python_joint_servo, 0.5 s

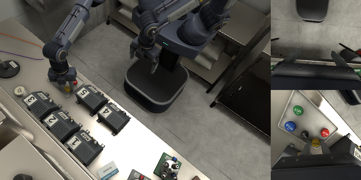R joints 3 80 24 30 -40 69 -32, 713 -141 28, 11 11 -99, -71 71 0, 33. L joints -23 33 -3 102 -21 54 35, 437 85 164, 0 0 -100, 0 100 0, 110. Torso joints 467. Camera 893 351 840, -42 -26 -87, -64 77 8
right.servo_j([0.060, 1.404, 0.416, 0.520, -0.704, 1.199, -0.562])
right.gripper.move(0.033)
left.servo_j([-0.409, 0.569, -0.047, 1.789, -0.374, 0.948, 0.612])
left.gripper.move(0.110)
torso.move(0.467)

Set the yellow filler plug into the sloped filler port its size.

right.servo_j([0.062, 1.370, 0.448, 0.544, -0.731, 1.214, -0.674])
right.gripper.move(0.001)
